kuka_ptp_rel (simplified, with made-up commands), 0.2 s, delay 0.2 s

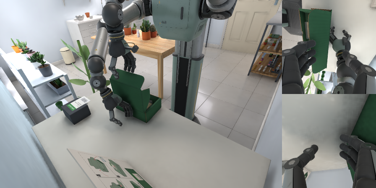R joints 81 9 -109 53 -51 28 -44, 621 21 837, -11 47 -88, -99 -11 7, 51, tips 0 -35 145, 23 33 147, 0 33 146, -23 33 146. L joints 121 4 -119 83 -68 34 -8, 564 9 1082, -1 0 -100, 100 8 -1, 62, tips 0 41 145, 23 -39 147, 0 -39 146, -23 -39 146. Torso joints 771. Base. Camera 949 490 1386, -58 -57 -58, -66 75 -9

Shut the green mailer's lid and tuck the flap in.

R: PTP_REL {A1 -0.02, A2 0.10, A3 -0.02, A4 0.05, A5 0.01, A6 0.03, A7 -0.05}
R: SET_ring({ring_x 0.0, ring_y -0.2, ring_z 1.0})
L: PTP_REL {A1 -0.04, A2 -0.24, A3 -0.09, A4 -0.36, A5 -0.11, A6 0.35, A7 -0.25}
